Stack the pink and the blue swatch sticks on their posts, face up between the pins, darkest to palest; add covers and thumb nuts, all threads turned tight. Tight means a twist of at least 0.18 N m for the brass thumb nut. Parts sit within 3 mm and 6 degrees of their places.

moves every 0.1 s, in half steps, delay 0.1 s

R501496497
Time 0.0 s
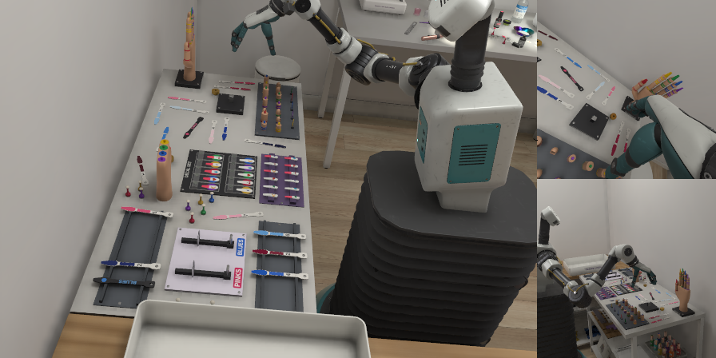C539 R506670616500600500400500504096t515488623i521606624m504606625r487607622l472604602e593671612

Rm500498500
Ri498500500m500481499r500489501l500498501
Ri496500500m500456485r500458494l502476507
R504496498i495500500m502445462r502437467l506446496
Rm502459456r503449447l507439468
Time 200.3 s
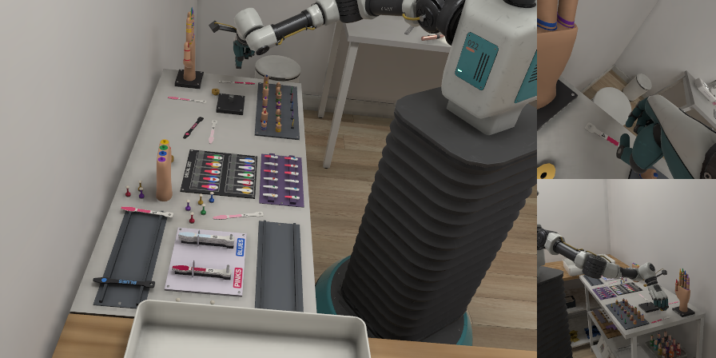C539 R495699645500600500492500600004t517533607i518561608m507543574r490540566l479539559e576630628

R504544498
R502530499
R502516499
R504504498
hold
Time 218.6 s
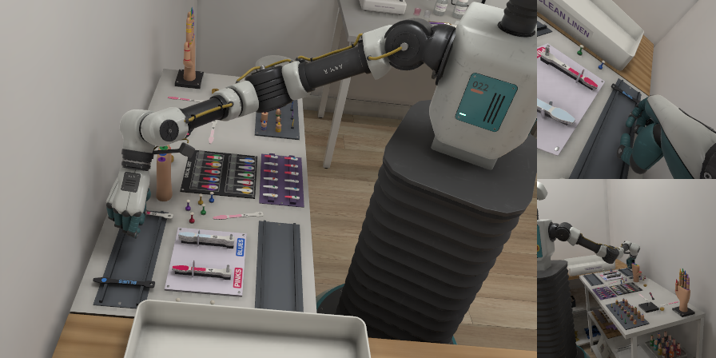C539 R450703448500600500491500400004t517533606i518561608m506543574r490540566l479540560e517648517

hold
R503496501
R500492504501502502500
R499484513501508506500
R498482525503522512500
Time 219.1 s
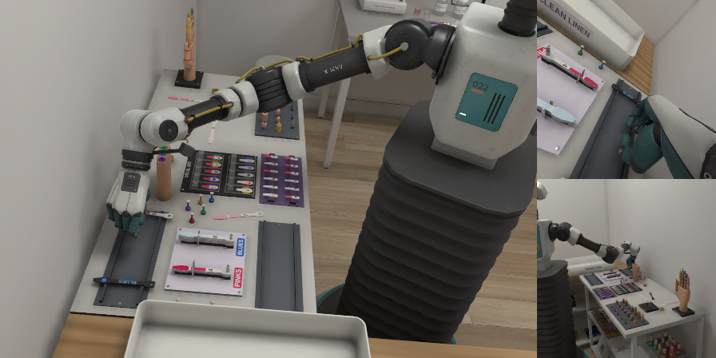C539 R451703448500600500491500400004t517533606i518561608m506543574r490540566l479540560e517648517

R496488535504542514500
R497494537503558512500
R497496532503564512500
R497496528503566512500
R495496527505568511500
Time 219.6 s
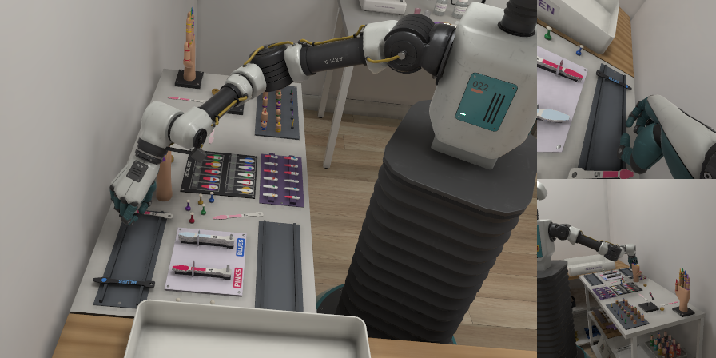C539 R449701457491599506455501411004t517533606i518561608m506543574r490540566l479540560e518641533

R494498529506570508500
R494498529508572507500
R492498530512572508500
R490496531513572505500
R490496531512570503500
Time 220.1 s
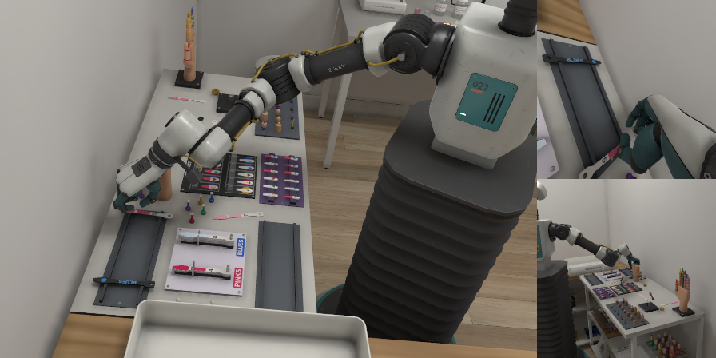C539 R446701464490598518412500453004t517533606i518561608m506543574r490540566l479540560e524651531

R491498533512566503500
R493500532514558502500
R494502525515542500500
R497504517513526499500
hold
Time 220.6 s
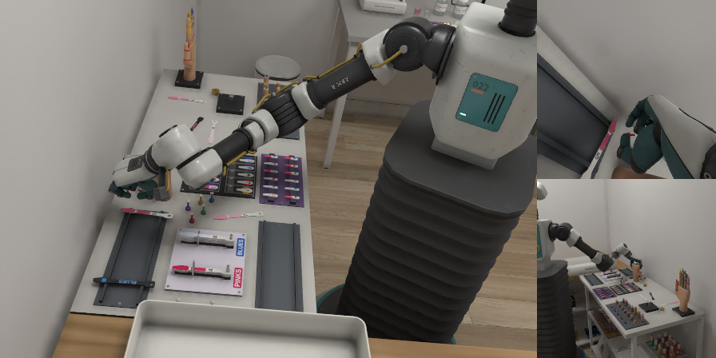C539 R444702473501595531400500503004t517533606i518561608m506543574r490540566l479540560e527662513

hold
hold
hold
R503514501501502502500
R503532501
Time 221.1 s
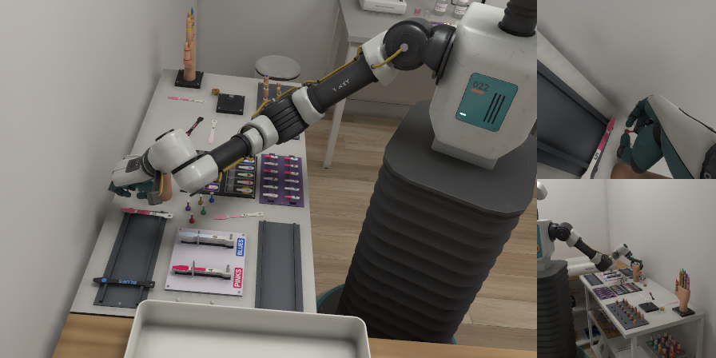C539 R444702474503594534400500508004t517533606i518561608m506543574r490540566l479540560e527663510

R503542501500502500500
R502538499
R503528501
R503518501
R501506493
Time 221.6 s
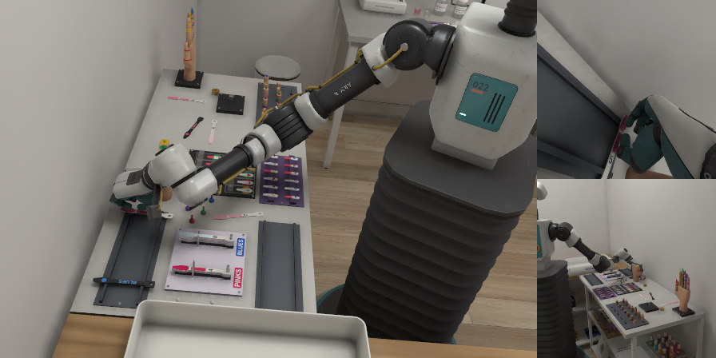C539 R444712474503594534400500509004t517533606i518561608m506543574r490540566l479540560e530666506

R503500483
R504500470
R502500462
R502500455
R503500453
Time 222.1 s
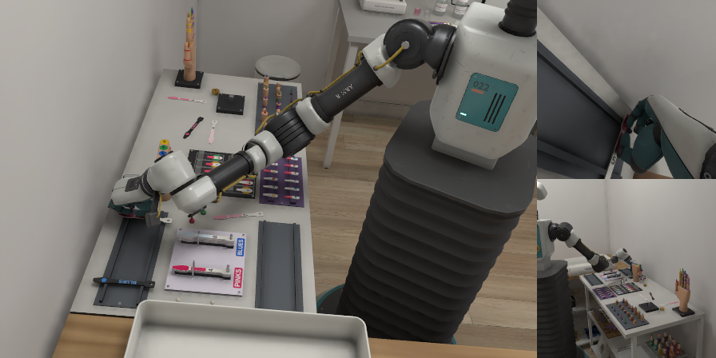C539 R444712469503594534400500509003t517533606i518561607m506543574r490540566l479540560e531667500

R503500454500498500500
R503500454i500501501
R503500454
R504500456
R504500465
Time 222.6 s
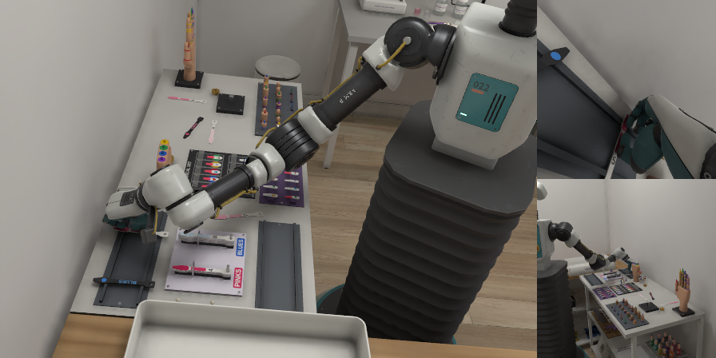C539 R443712457503594534400500509003t517533606i518561607m506543574r490540566l479540560e532666487

R504498474i499501502
R504490485
R503480497
R503466501
R501458502i500499499
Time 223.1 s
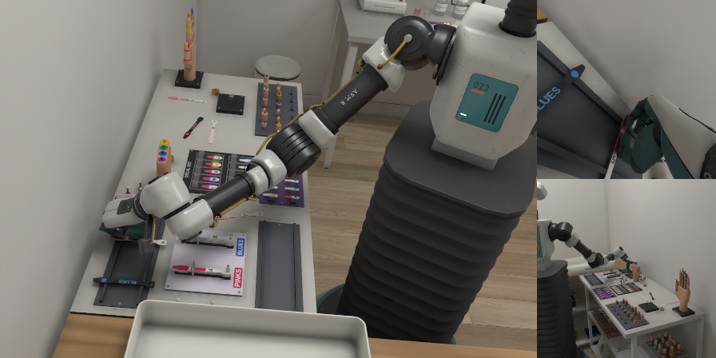C539 R444711451503594534400500508004t517533606i518562609m506543574r490540566l479540560e532664481

R503468501
hold
hold
hold
R503484501496496500500
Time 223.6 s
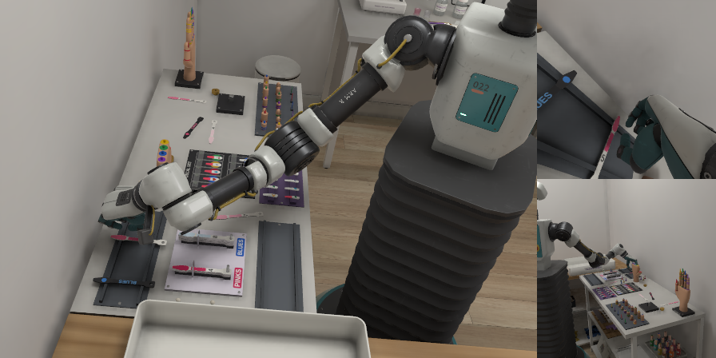C539 R443706451503594534400500508004t517533606i518561608m506543574r490540566l479540560e531664482

R505470502489488500500
R508470503487468501500
R512480501488448499500
R515488500488436499500
R517490499488430497500
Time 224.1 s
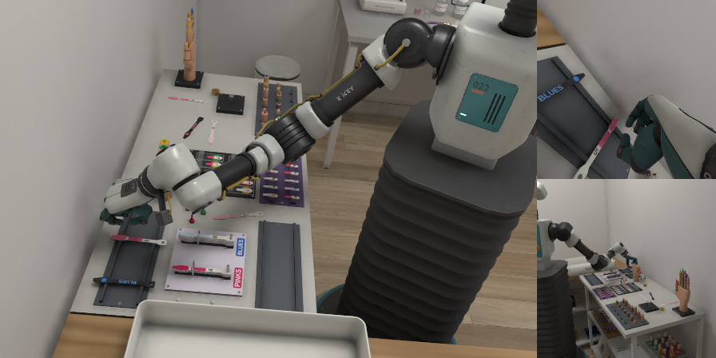C539 R444702451495596526402500482004t517533606i518561608m506543574r490540566l479540560e530666495

R517494499489428494500
R516494497488428492500
R514496498488430492500
R514496498490430492500
R514496496491428489500
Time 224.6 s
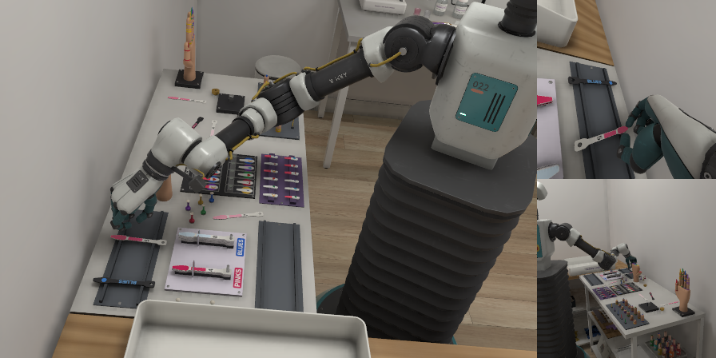C539 R448702450489599511431500428004t517533606i518561608m506543574r490540566l479540560e525658520

R512494497492430488500
R510496498494434487500
R508498499495438489500
R505502498495454489500
R504506498497470488500
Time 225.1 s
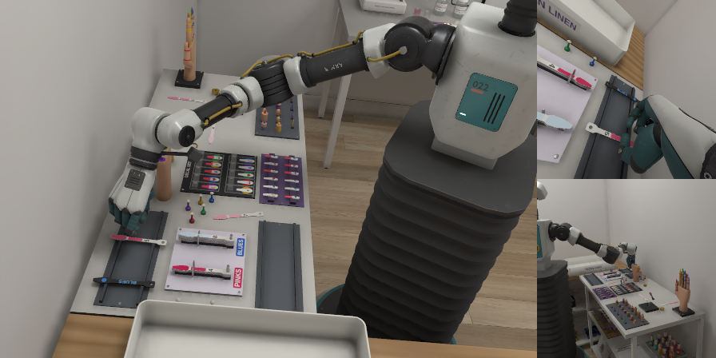C539 R451702449495600501481500402004t517533606i518561608m506543574r490540566l479540560e518647523

R504506498499484492500
hold
hold
hold
hold
hold
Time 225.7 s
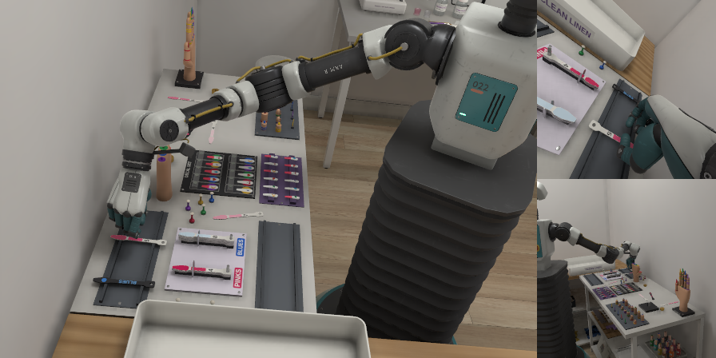C539 R451703448500600500491500400004t517533606i518561608m506543574r490540566l479540560e517648517

hold
R505496502
hold
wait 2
R501516502500498500500
R499536503499494498500
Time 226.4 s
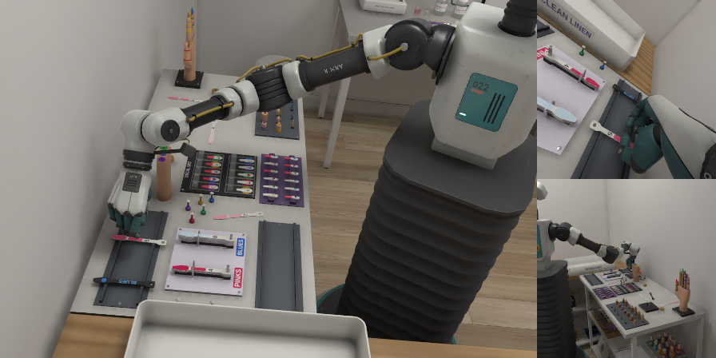C539 R451703449500600500491500400004t517533606i518561608m506543574r490540566l479540560e517648518

R503542501499494498500
R503532501
R503520501
R503512501
hold
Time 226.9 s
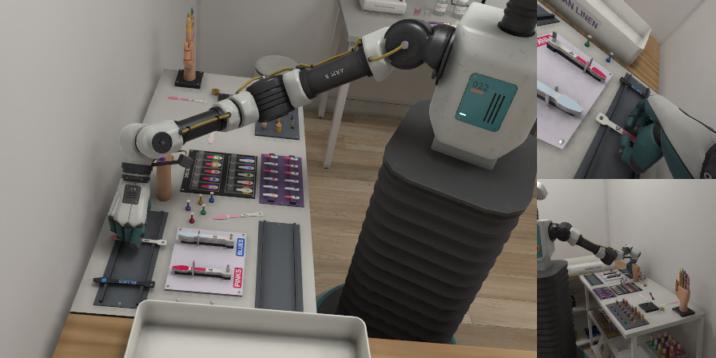C539 R451712449501600500494500400004t517533606i518561608m506543574r490540566l479540560e518651512

hold
hold
R503496501t500504500i501494499
hold
Ri501495500
Rt500502500i500495500
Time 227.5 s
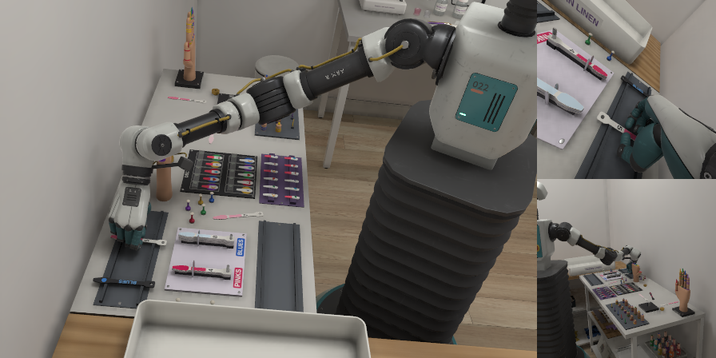C539 R451713449500600500494500400000t517536606i519557608m506543574r490540566l479540560e518652512

Rt500499499i500499499m500501499l500500499
Rt500500498i500498498m500500497r500500497l500500498
Rt501502498i501497498l500500497
Rt501503499m500500497r500500497
Rm500500497r500500497l500500498
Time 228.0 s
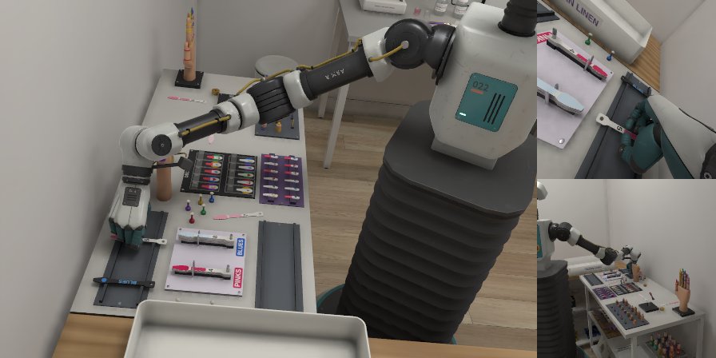C539 R451713449500600500494500400000t517535606i519555607m506543572r490540564l479540558e518652512

Rm500500497l500500498
Rm500500497r500501498l500501498
R504492500m500501498
R504478500
R506460499
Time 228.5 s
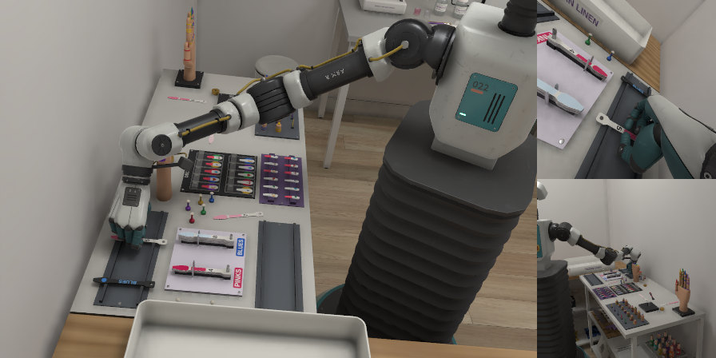C539 R451713449500600500494500400000t518535606i519555608m506544567r490541560l479540555e518652512

R522442490
R547436478
R575452462
R594478451
R600492446500502500500
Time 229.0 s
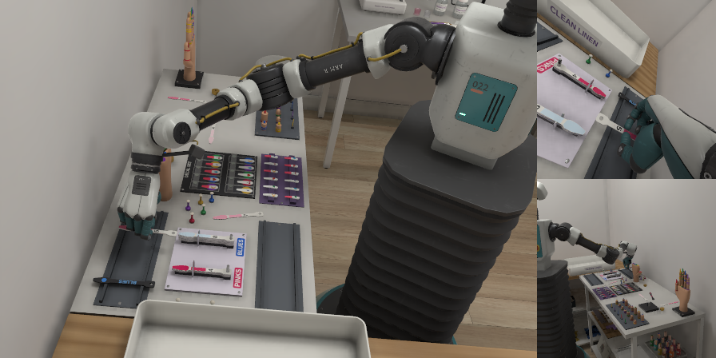C539 R459702444500600500494500400000t518535606i519555608m506544567r491541560l479541555e518648522

R600496446
R595496448
R587498454
R562504467
R539510480
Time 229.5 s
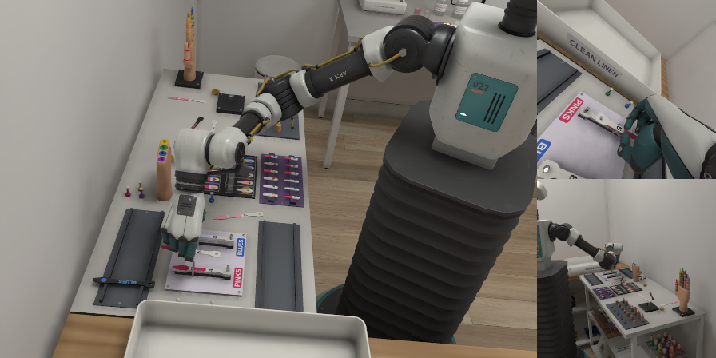C539 R483701431500600500493500400000t518535606i519555608m506544567r491541560l479541555e526658523

R518508492
hold
hold
hold
R500502500
R501506502500498500500
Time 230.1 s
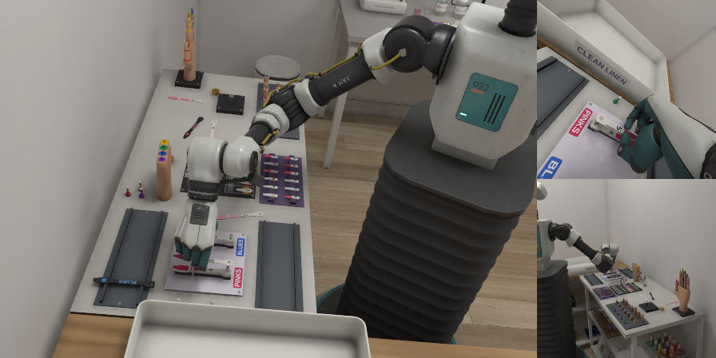C539 R488703429500600500493500400000t518535606i519555608m506544567r491541560l479541555e529662521

R501508502
R503506501
R502506499
R502506499
hold
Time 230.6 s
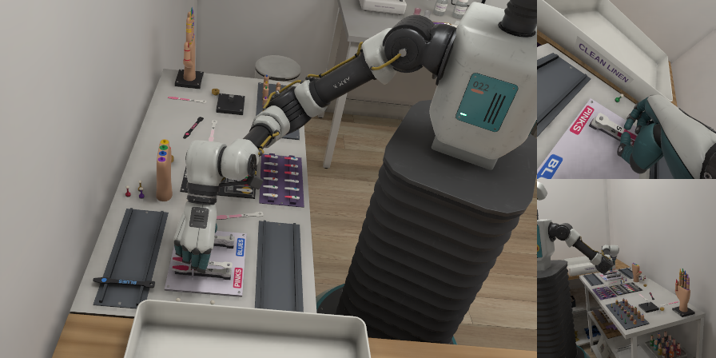C539 R488705429500600500494500400000t518535606i519555608m506544567r491541560l479541555e530663520

hold
hold
R503504501
R503510501
R503514501
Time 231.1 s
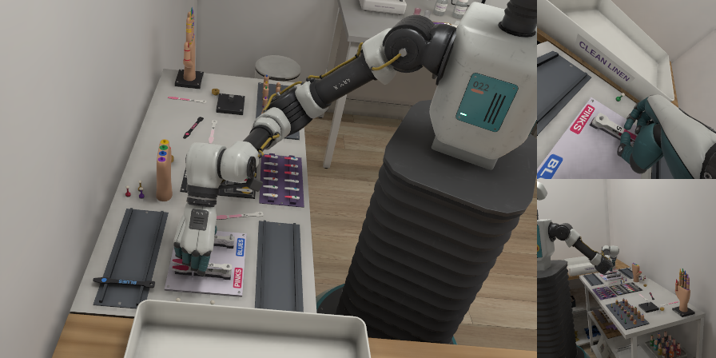C539 R488707429500600500494500400000t518535606i519555608m506544567r491541560l479541555e530664520

R502512499t500502499i500498499
R502508499t500501500i500499500
R502504499t500499500i500501500
Rt500496500i500503500
Ri500504500
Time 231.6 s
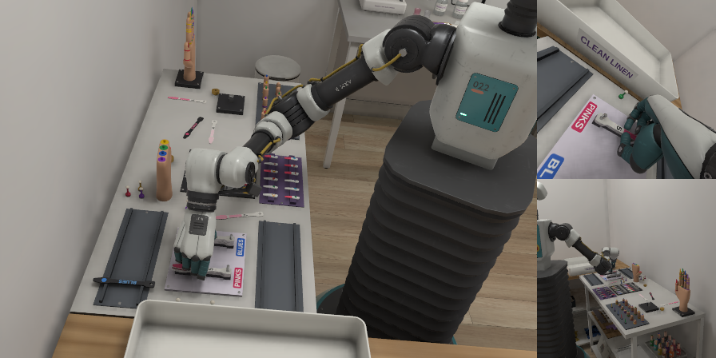C539 R488710429500600500494500400000t518535606i519555608m506544567r491541560l479541555e532665519

Rt500499500i499505500m500500503r500500502l500500502
Rm500499505r500499503
Rm500499505r500498503
R503488501500502500500r500499503l500500502
R503474501500508500500m500500502
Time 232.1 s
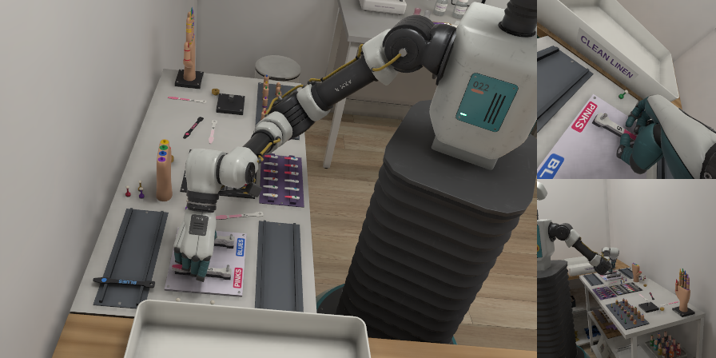C539 R488710429500600500494500400004t517533606i518561608m506543572r491540563l478541557e532665519

R503464501500524500500r499501502l501498503
R504462505500544500500m500501502
R504468509500560500500l500499501
R505474515500570500500
R505480520500574500500
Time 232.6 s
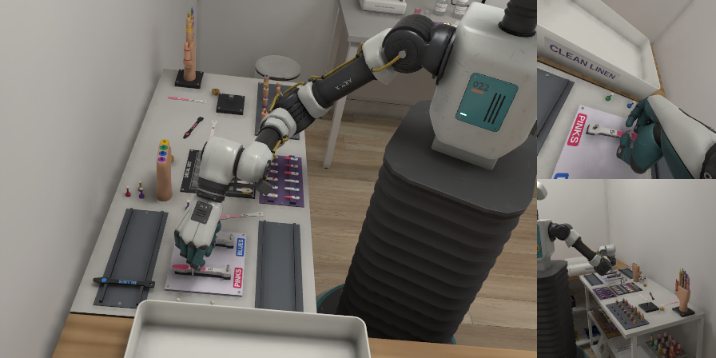C539 R488703430500600500461500408004t518533606i518561608m506544574r490540566l479539560e533665523

R505484526500572500500
R507488530501568502500
R508492532503558501500
R507494525502540499500
R504496514500520500500
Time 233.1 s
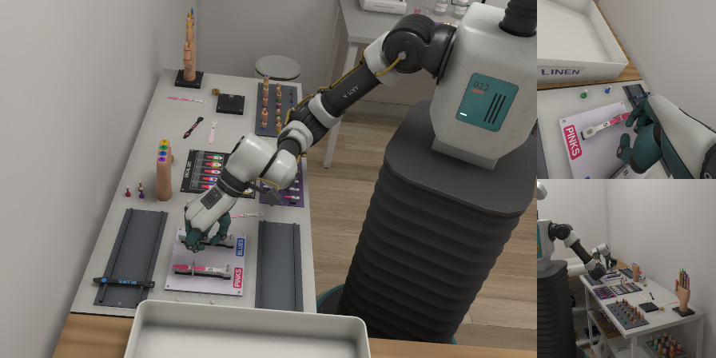C539 R489700437500600500417500444004t518533606i518561608m506544574r490540566l478539559e542673521

hold
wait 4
R502498499
hold
hold
hold
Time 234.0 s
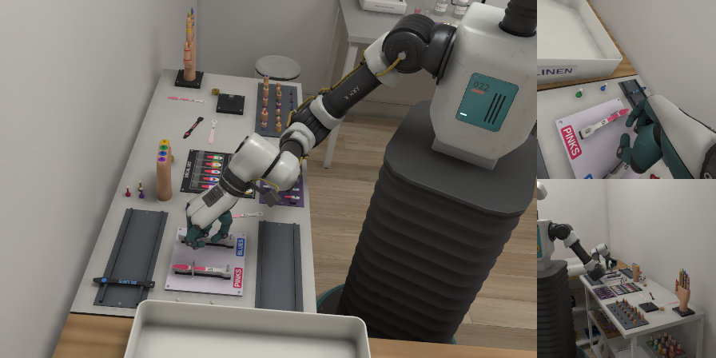C539 R489700438500600500415500448004t518533606i518561608m506544574r490540566l478539559e544673521

B499499500
B495497499
B490495498
B485492497
R502496505500500500500 B480488495
B475485494
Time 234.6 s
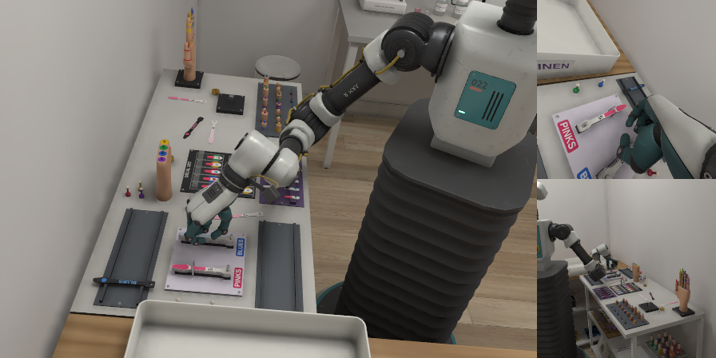C539 R489700443500600500414500448004t518533606i518561608m506544574r490540566l478539559e544673526

B471483493
R503496501 B467481493
B463479492
B460477491
B457475490
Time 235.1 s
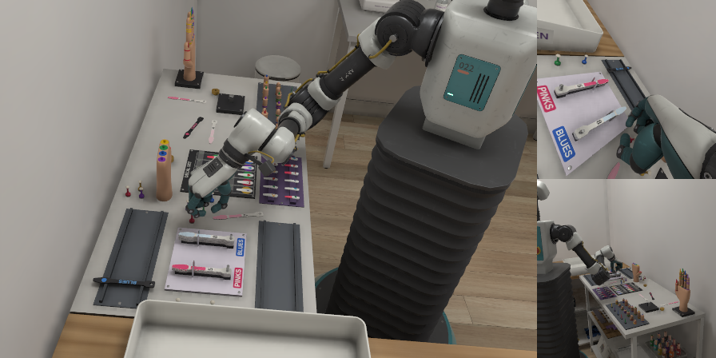C539 R487700462500600500413500450004t518533606i518561608m506544574r490540566l478539559e544673546

B455474490
B454473490
B452472489
B451472489
B451472489
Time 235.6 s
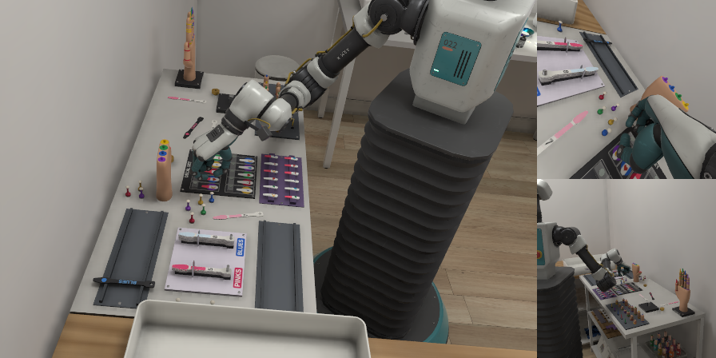C539 R485700497500600500411500454004t518533606i518561608m506544574r490540566l478539559e546673576

B451472489
B453473489
B455474490
B457475490
B460477491
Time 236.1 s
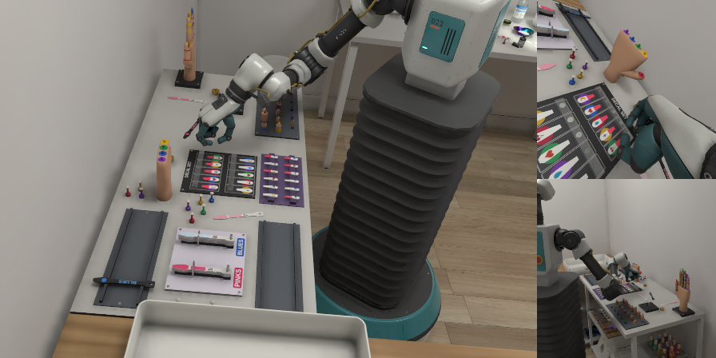C539 R485700532500600500410500457004t518533606i518561608m506544574r490540566l478539559e548674609

B463479492
B466481493
B470483493
B475485494
B479487495
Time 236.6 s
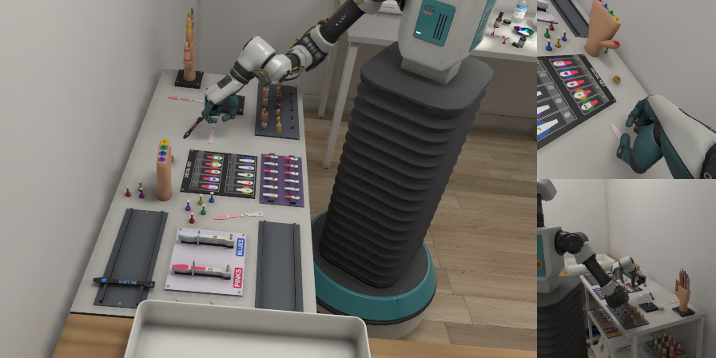C539 R486700556500600500408500460004t518533606i518561608m506544574r490540566l478539559e552674633

B484491496
B489494498
B495497499
hold
hold
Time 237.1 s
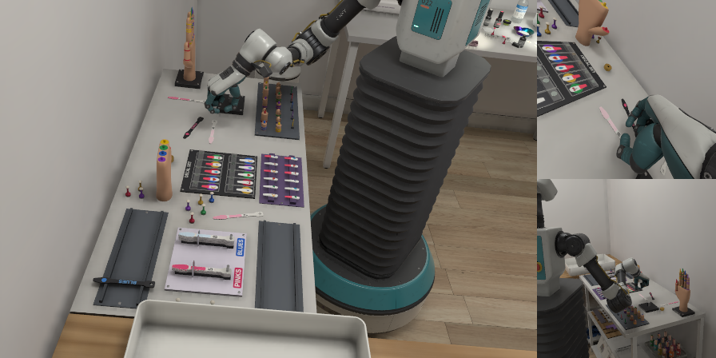C539 R487700569500600500408500461004t518533606i518561608m506544574r490540566l478539559e553674642

hold
hold
hold
R487498530500516500500
R473498561500534500500
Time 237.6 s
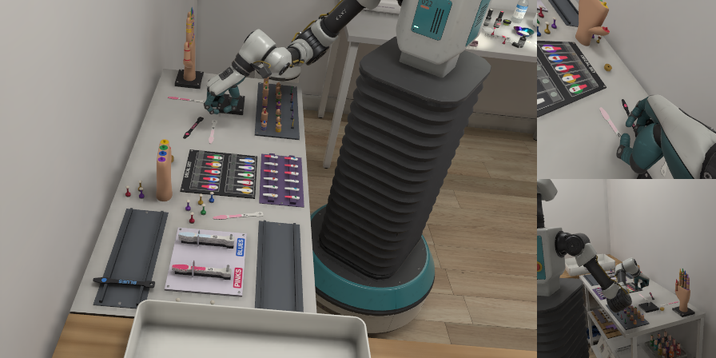C539 R486700568500600500408500461004t518533606i518561608m506544574r490540566l478539559e553673642

R459500584501554497500
R456500592501566497500
R455500595501572497500
R457500594500574500500
R455498595500572500500
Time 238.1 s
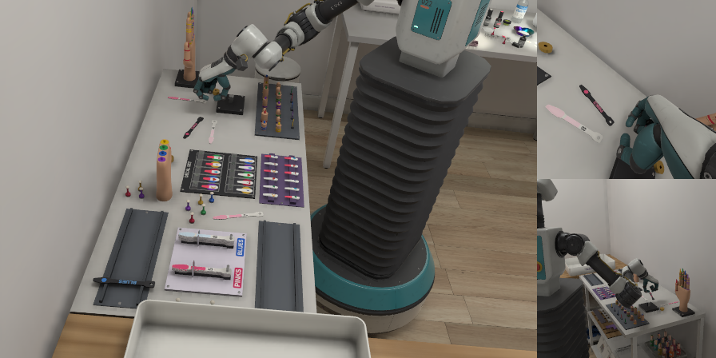C539 R476701589502600500400502506004t518533606i518561608m506544574r490540566l478539559e545661655

R459502589499566498500
R470514564501548497500
R485526531501528497500
R499520507500512500500
R502506499
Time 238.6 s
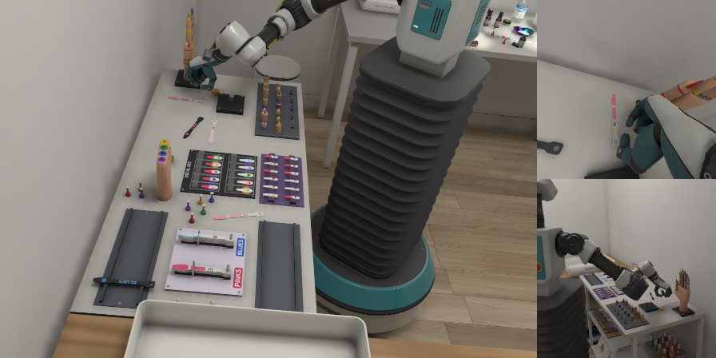C539 R468704607503600498415504552004t518533606i518561608m506544574r490540566l478539559e539654658

hold
hold
R502516499
R503536497
R503544497
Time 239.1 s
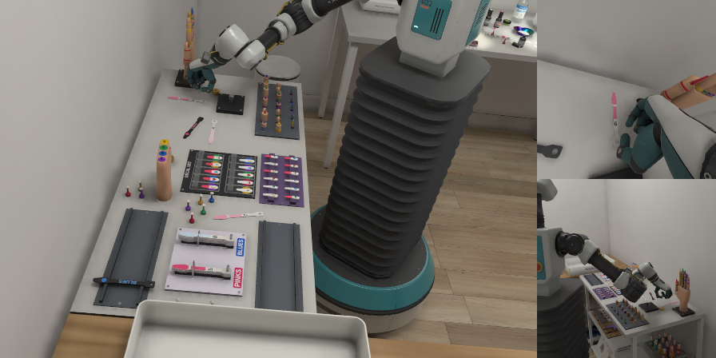C539 R467706607503600498416503554004t518533606i518561608m506544574r490540566l478539559e541657657

R503538497
R502526499
R502516499
R500504496500500500500
R500500489
